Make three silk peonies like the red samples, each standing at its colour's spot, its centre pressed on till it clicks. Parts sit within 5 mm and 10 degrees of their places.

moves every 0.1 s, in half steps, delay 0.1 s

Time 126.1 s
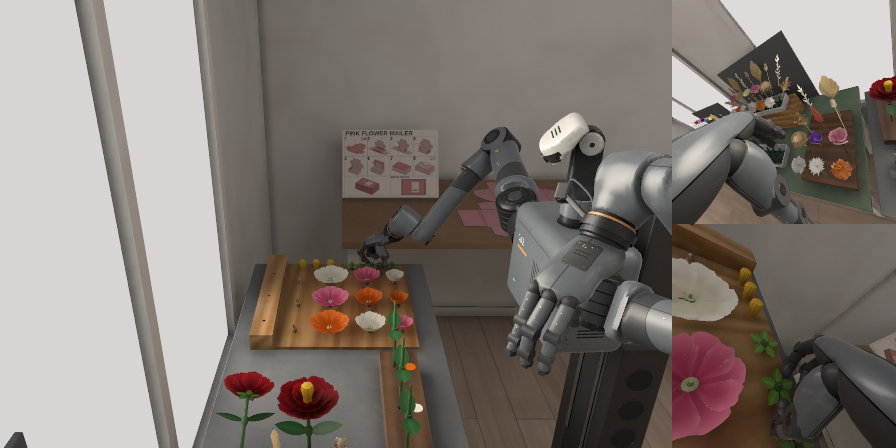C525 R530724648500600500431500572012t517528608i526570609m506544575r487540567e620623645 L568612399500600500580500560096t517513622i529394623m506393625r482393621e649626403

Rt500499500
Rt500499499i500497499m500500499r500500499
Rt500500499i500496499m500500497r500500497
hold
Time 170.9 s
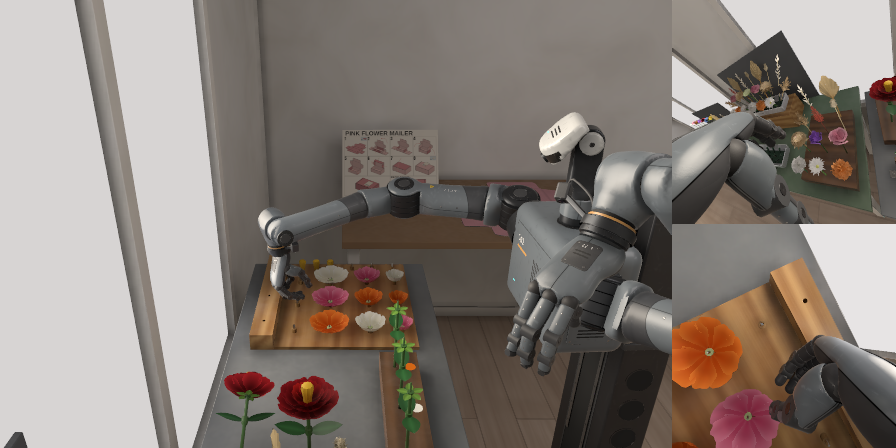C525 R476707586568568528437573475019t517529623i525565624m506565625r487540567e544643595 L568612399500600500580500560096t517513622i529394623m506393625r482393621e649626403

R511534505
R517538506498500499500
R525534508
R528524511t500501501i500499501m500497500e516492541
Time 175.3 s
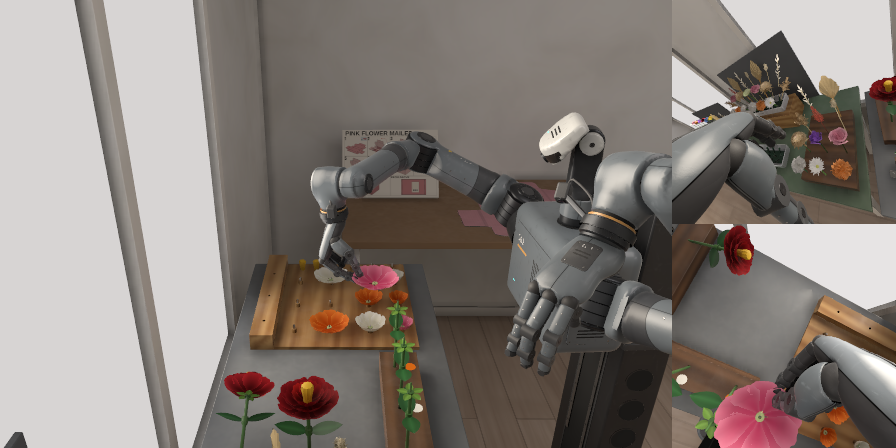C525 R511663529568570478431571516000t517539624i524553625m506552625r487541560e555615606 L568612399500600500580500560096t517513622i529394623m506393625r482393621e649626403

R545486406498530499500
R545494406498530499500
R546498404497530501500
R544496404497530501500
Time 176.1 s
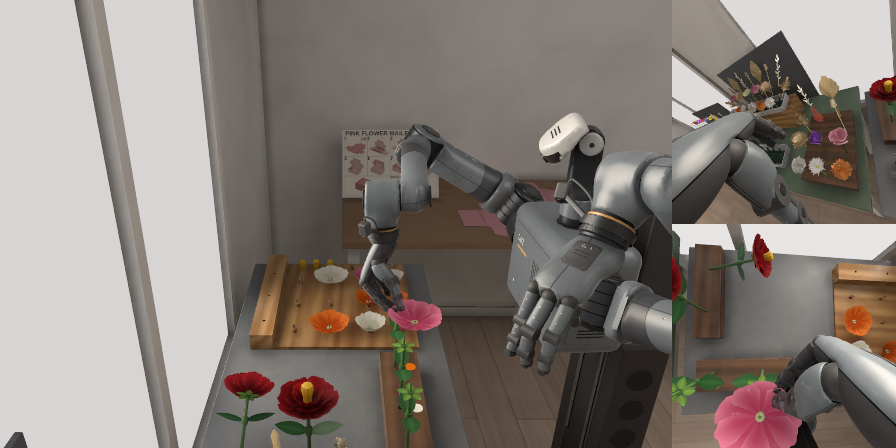C525 R530659487551570450443571541000t517539624i524553625m506552625r487541560e553605586 L568612399500600500580500560096t517513622i529394623m506393625r482393621e649626403

R529498434e500492449
R522498449498504499500e500494458
R516498468e500496471
R509500482m500498499r500500499
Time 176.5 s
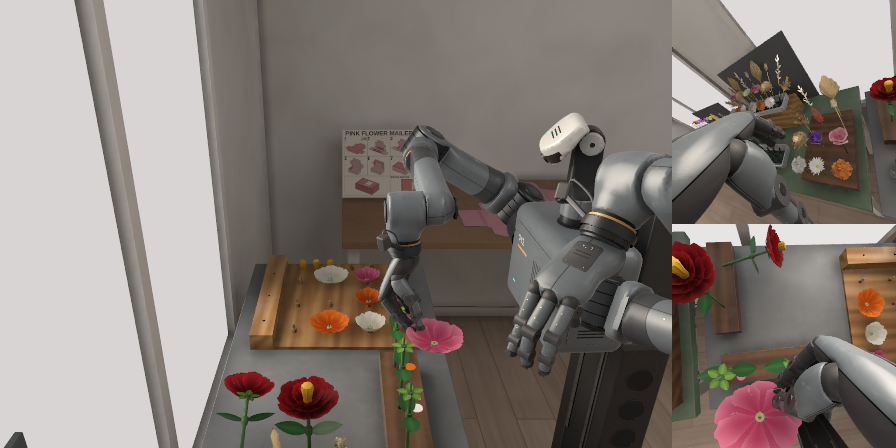C525 R537659471546570445446571545000t517539624i524553625m506552625r487541560e553602573 L568612399500600500580500560096t517513622i529394623m506393625r482393621e649626403

R503500493
R501500498
hold
hold
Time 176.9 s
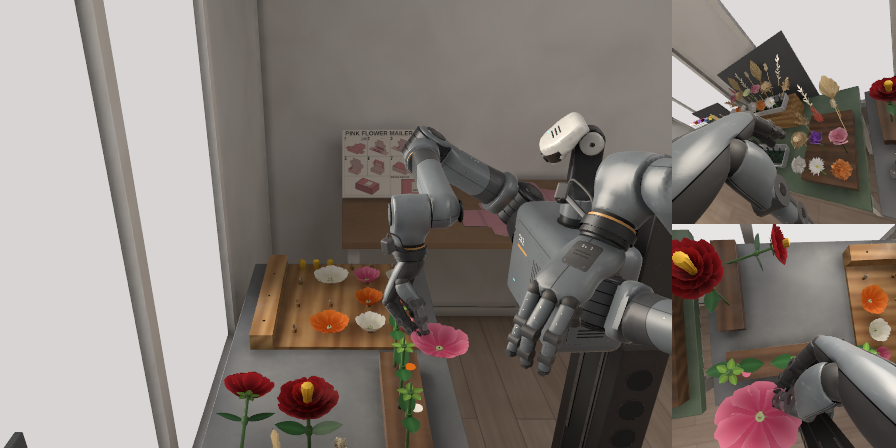C525 R538659469546569445446571545000t517539624i524553625m506553625r487541559e553602572 L568612399500600500580500560096t517513622i529394623m506393625r482393621e649626403

R492502494
R480506486
R467510475
R460512468
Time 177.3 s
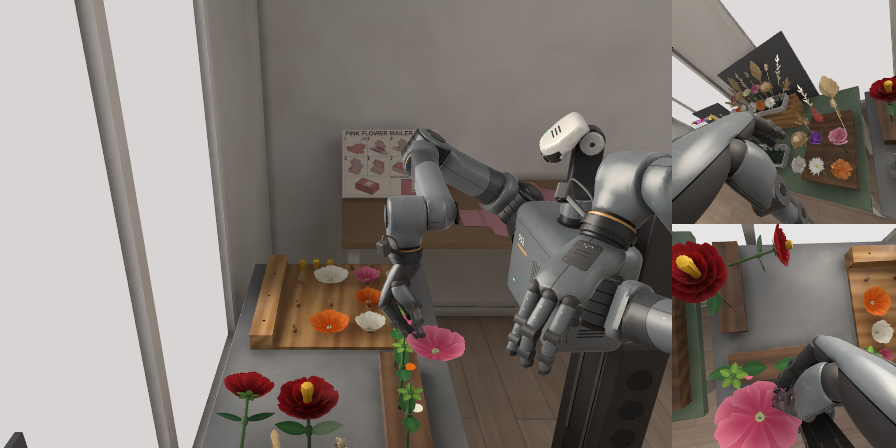C525 R535659467546569445446572545000t517539624i524553625m506553625r487541559e552603571 L568612399500600500580500560096t517513622i529394623m506393625r482393621e649626403

R456512463
R457512464
R463512471
R471510477
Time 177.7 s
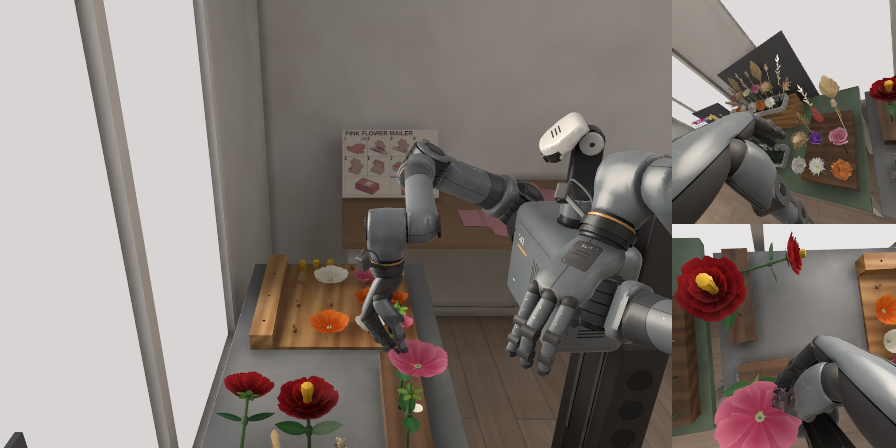C525 R526662459547569445447572545000t517539624i524553625m506553625r487541559e551608561 L568612399500600500580500560096t517513622i529394623m506393625r482393621e649626403

R483508485
R495508493
R502508496
R503508499
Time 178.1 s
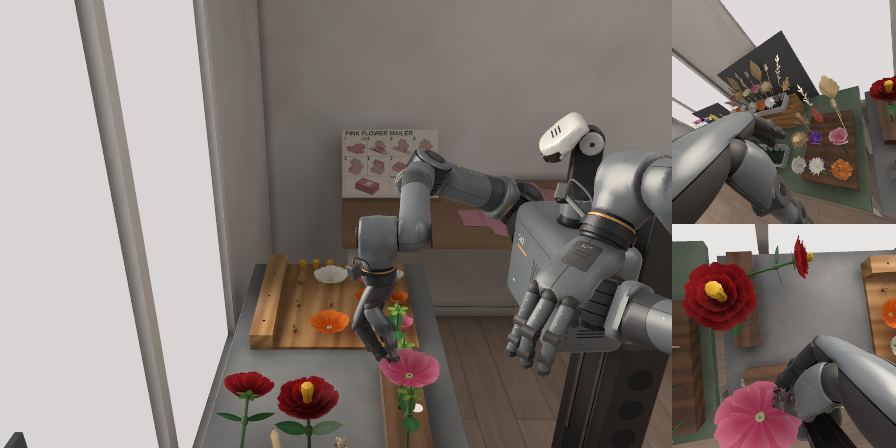C525 R523664456546569445446571545000t517539624i524553625m506553625r487541559e551611556 L568612399500600500580500560096t517513622i529394623m506393625r482393621e649626403

R503506499
R503504499
R503504499
R502506501
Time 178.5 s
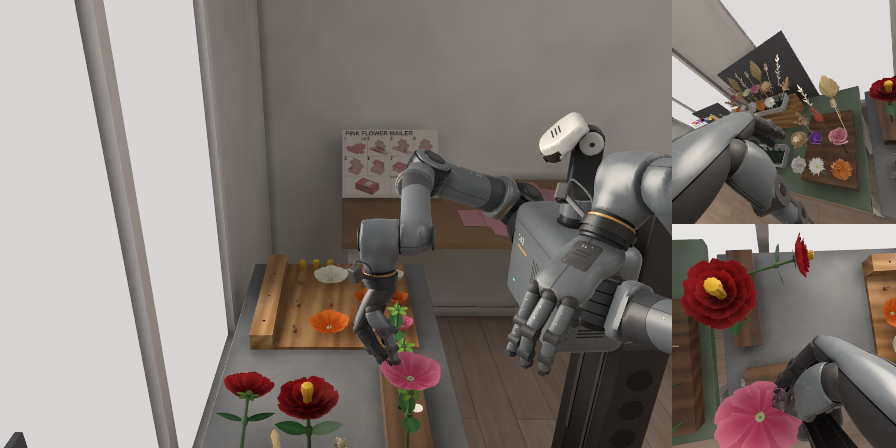C525 R524665456546569445446571545000t517539624i524553625m506553625r487541559e551612556 L568612399500600500580500560096t517513622i529394623m506393625r482393621e649626403

R504506502
R502504501
R503504499
R501506498
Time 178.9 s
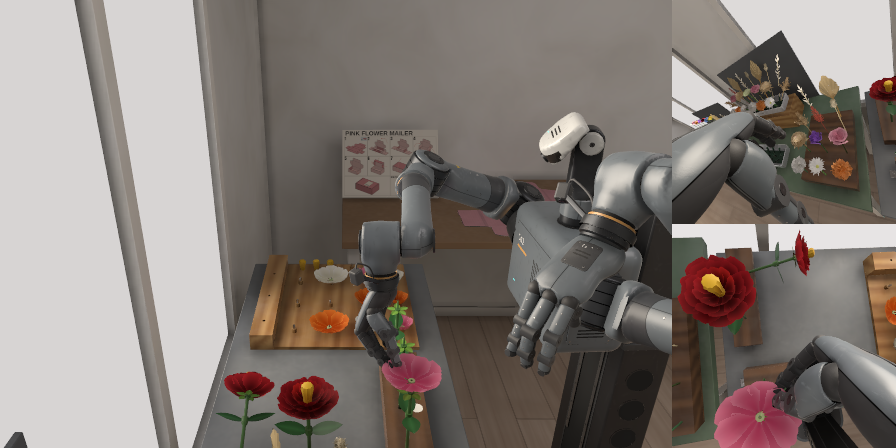C525 R524667456546569445446571545000t517539624i524553625m506553625r487541559e550612556 L568612399500600500580500560096t517513622i529394623m506393625r482393621e649626403

R501508498
R500508500
R500504500
hold
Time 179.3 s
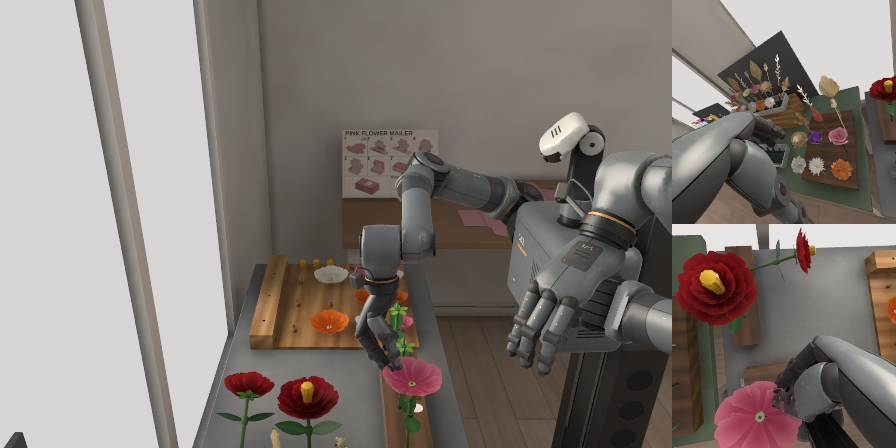C525 R524668456546569445446571545000t517539624i524553625m506553625r487541559e550613556 L568612399500600500580500560096t517513622i529394623m506393625r482393621e649626403

hold
R500506500
R500512500
R500514500
R500512500t500505499i500497499e503498499
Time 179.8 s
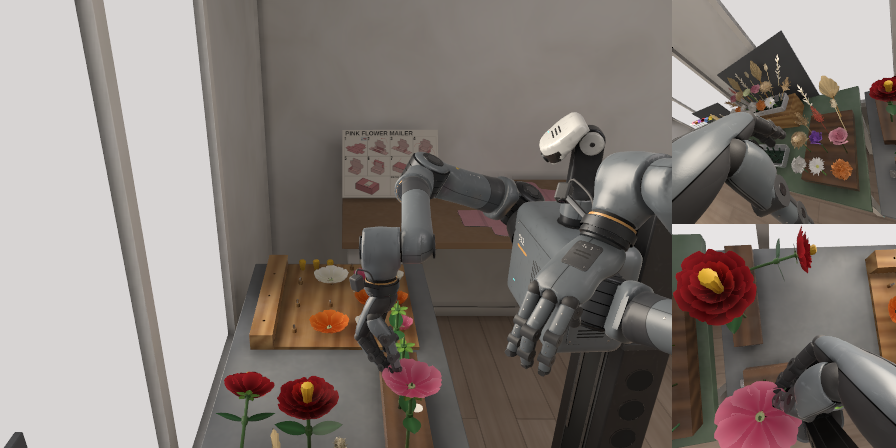C525 R524670456546569445446571545000t517539624i524553625m506553625r487541559e550614556 L568612399500600500580500560096t517513622i529394623m506393625r482393621e649626403

Rt500502500i500499500m500499500
R502500501t500499500i500501500m500501500
Rt500499500i500501500m500502500
Rt500498500i500502500m500502500
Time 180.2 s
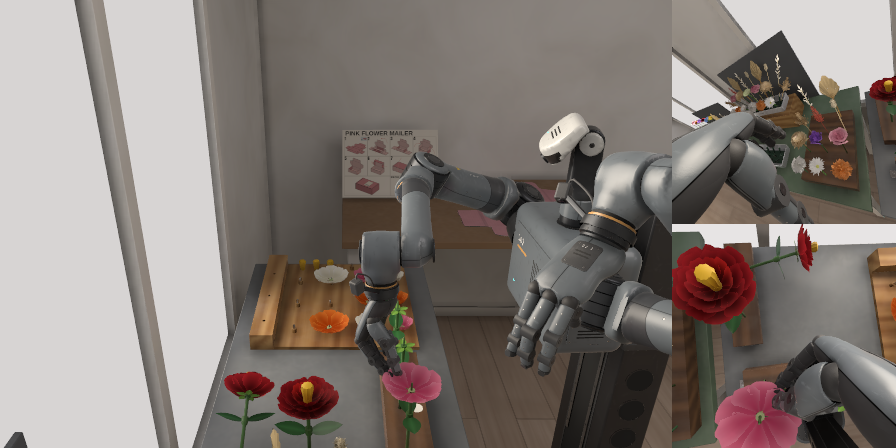C525 R524671456546569445446571545000t516538624i524554626m506553625r487541559e550613556 L568612399500600500580500560096t517513622i529394623m506393625r482393621e649626403

Rt500497500i500503500m500503500
Rt500494500i501507500m500506500r500500501
Rt500490499i501511499m500511499r500499504
Ri501510499m500510499r500499505
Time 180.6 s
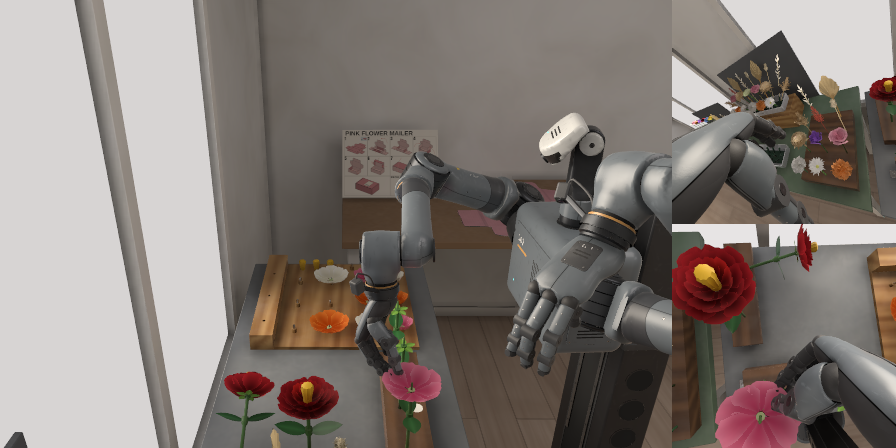C525 R524671456546569445446571545006t516535624i524557626m506557625r487541559e550613556 L568612399500600500580500560096t517513622i529394623m506393625r482393621e649626403

Rm500507500r500499505
Rr500500504
hold
hold
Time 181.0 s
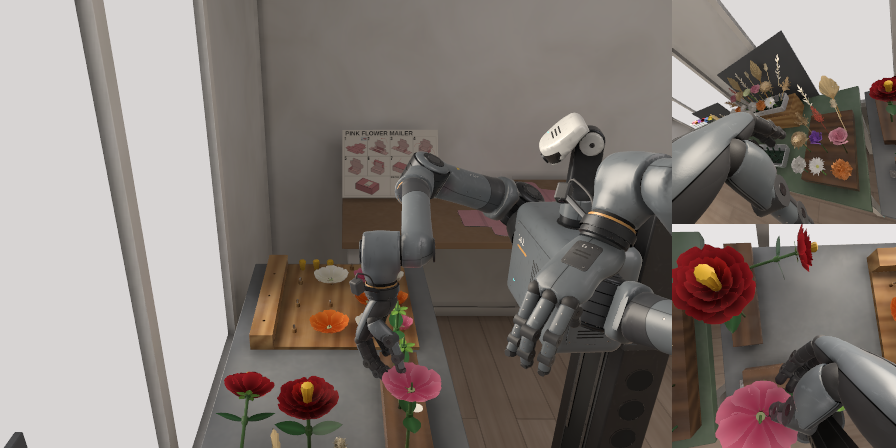C525 R524671456546569445446571545024t516527623i525567625m506567625r487540566e550613556 L568612399500600500580500560096t517513622i529394623m506393625r482393621e649626403

hold
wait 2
R494494508
R486484515
R481476522500498500500
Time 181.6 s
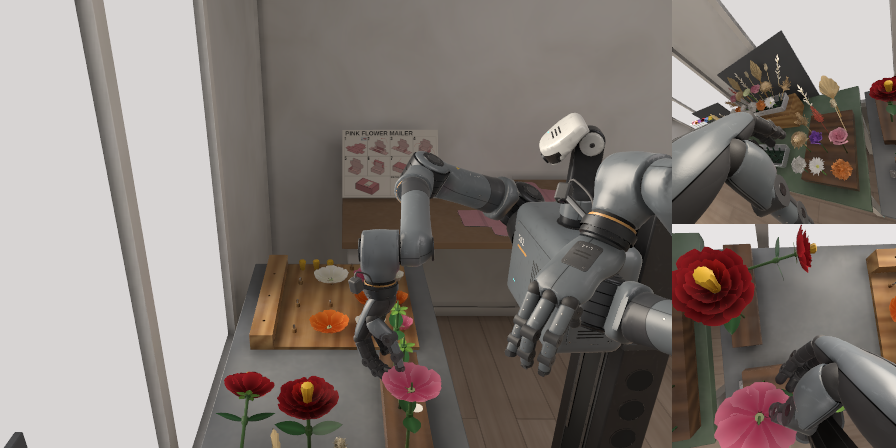C525 R523670457546569445446571545024t516527623i525567625m506567625r487540566e550613556 L568612399500600500580500560096t517513622i529394623m506393625r482393621e649626403

R483468525500496500500t500502500i500498500m500498500
R489458528500492500500t501503500i500499500
R492454534502486501500t500502500i500498500
R491476551502480501500t501502500
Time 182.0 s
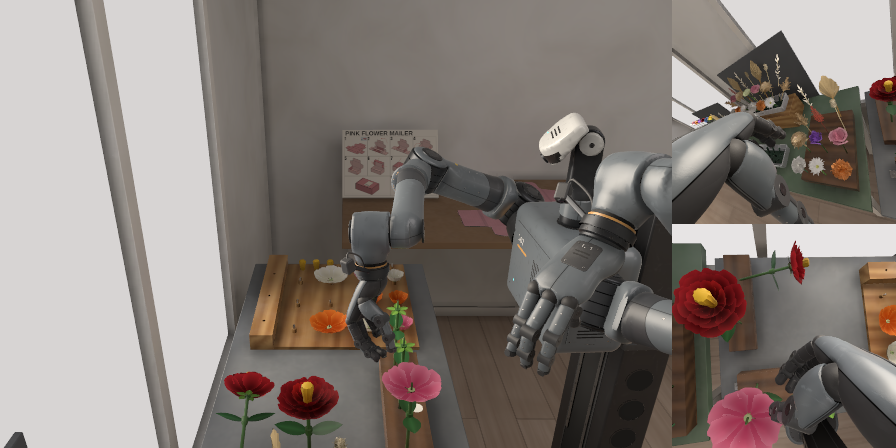C525 R520661463549570448443571542020t517529623i525566625m506565625r487540566e550611561 L568612399500600500580500560096t517513622i529394623m506393625r482393621e649626403

R486502566501474498500t500504499i500498499m500498499r500500497
R480522579501468498500t500499500i500499500m500501500r500500501e489512555
R476530586503464499500m500501500r500500501
R476532586502462501500i500501501m500501501
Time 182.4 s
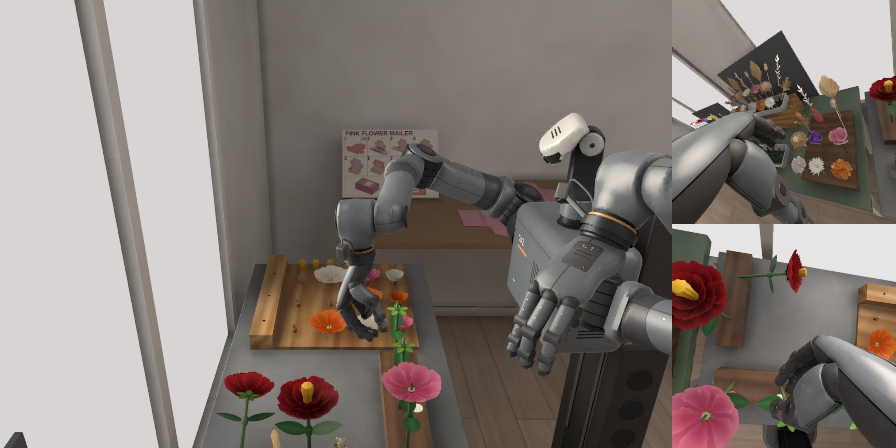C525 R517664480560570461436571529019t517529623i525565624m506565624r487540566e548613572 L568612399500600500580500560096t517513622i529394623m506393625r482393621e649626403

R478532587502462501500
R478532587504462500500
R477532589504462500500e499516544
R478532587503462499500
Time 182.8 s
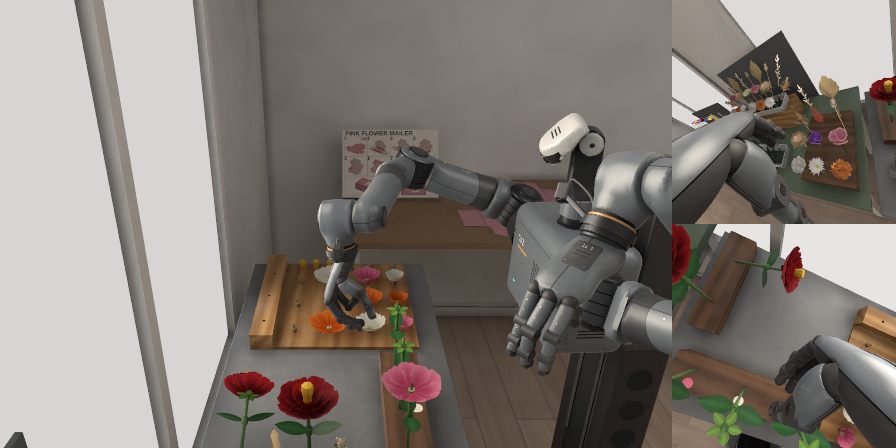C525 R513670497568570478431571514020t517528623i525565625m506565625r487540567e546617581 L568612399500600500580500560096t517513622i529394623m506393625r482393621e649626403

R478530587502460501500
R480530588502462501500
R481530586503462499500
R479532585503462499500e506514534
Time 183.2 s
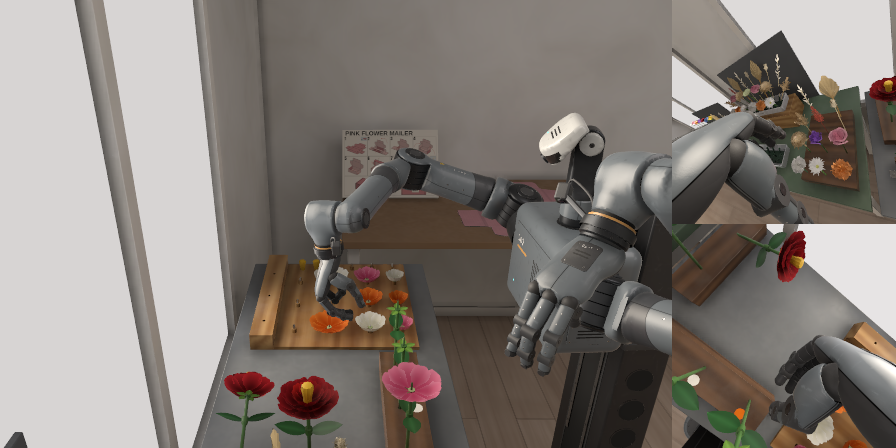C525 R508677517571570499430571494020t517528623i525565625m506565625r487540567e547621591 L568612399500600500580500560096t517513622i529394623m506393625r482393621e649626403

R479532585502462501500
R481530586504462502500
R483530585504462502500
R481530586502462501500
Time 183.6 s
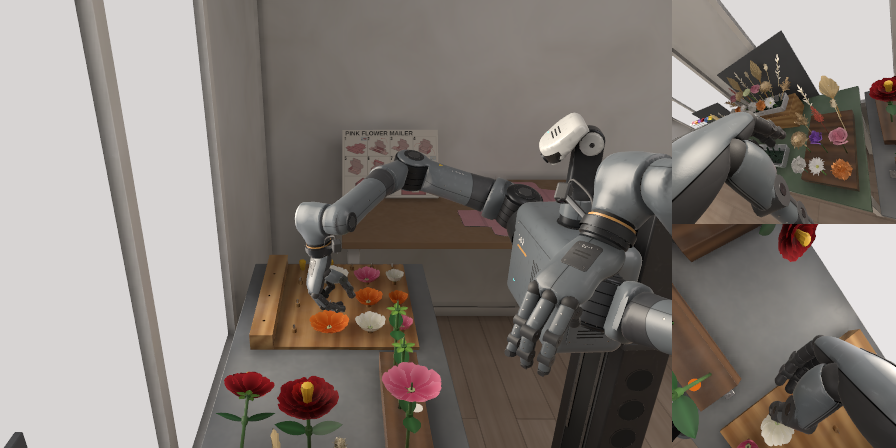C525 R504684536568570520434571476020t517528623i525565625m506565625r487540567e548625598 L568612399500600500580500560096t517513622i529394623m506393625r482393621e649626403

R480532588503460499500e510512529
R480532588503460499500
R481530586503462499500
R483530587502462501500
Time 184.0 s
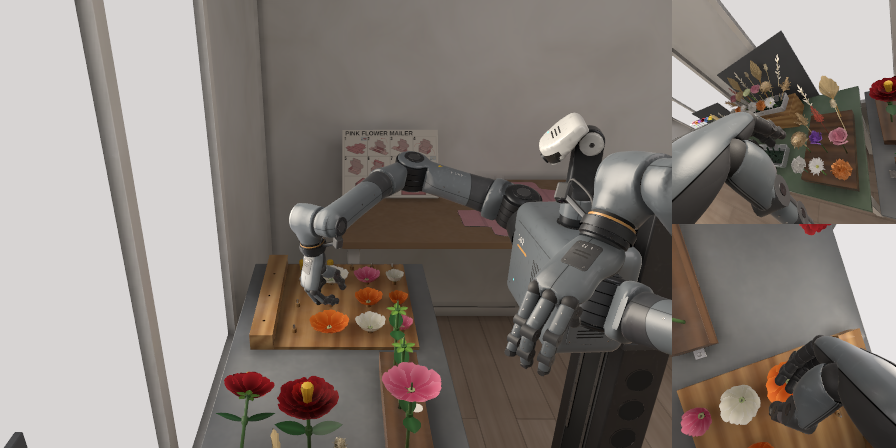C525 R498691558558569542445572457020t517528623i525565625m506565625r487540567e550629607 L568612399500600500580500560096t517513622i529394623m506393625r482393621e649626403

R483532587502462501500
R482532589502462501500e515510529
R482532589504462502500e516506527
R483530590504462502500e516508527
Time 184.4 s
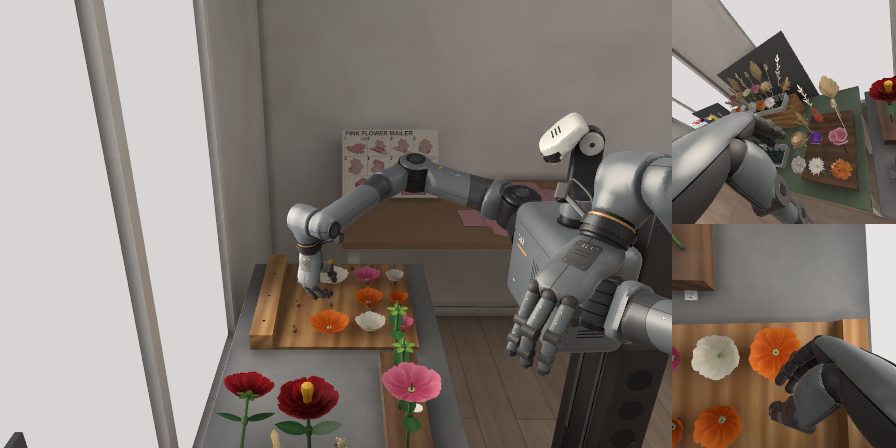C525 R494697575546569556457572446020t517528623i525565625m506565625r487540567e552631612 L568612399500600500580500560096t517513622i529394623m506393625r482393621e649626403

R484534592503464499500e516514527
R482530589503472499500e516516526
R482530584502478501500e513510519
R484524570500486500500e509508513
